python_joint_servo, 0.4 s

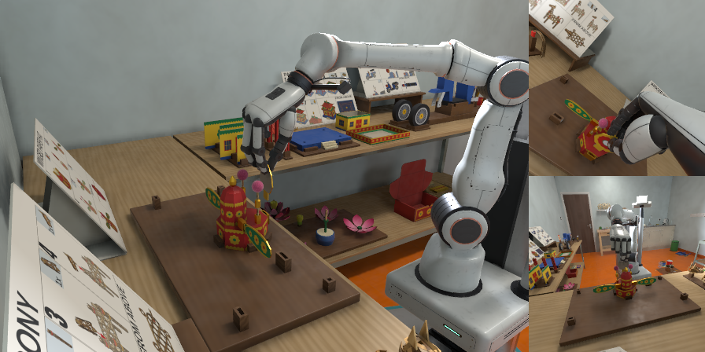R joints 41 -13 101 7 68 -65, 489 -249 209, 8 -8 -99, 100 -5 8, 0, tips 21 55 176, 33 75 177, 8 73 178, -15 61 79, -31 59 72. Torso joints 221. Base. Camera 985 511 542, -50 -78 -37, -84 54 0
arm.servo_j([0.722, -0.227, 1.759, 0.118, 1.189, -1.141])
arm.gripper.move(0.000)
arm.move_thumb(0.021, 0.055, 0.176)
arm.move_index(0.033, 0.075, 0.177)
arm.move_middle(0.008, 0.073, 0.178)
arm.move_ring(-0.015, 0.061, 0.079)
arm.move_little(-0.031, 0.059, 0.072)
torso.move(0.221)
base.move(0.000, 0.000, 0.000)

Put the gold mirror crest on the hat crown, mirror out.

arm.servo_j([0.737, -0.228, 1.832, 0.162, 1.113, -1.169])
arm.move_thumb(0.022, 0.072, 0.170)
arm.move_index(0.032, 0.067, 0.175)
arm.move_middle(0.008, 0.064, 0.173)
arm.move_little(-0.030, 0.059, 0.072)
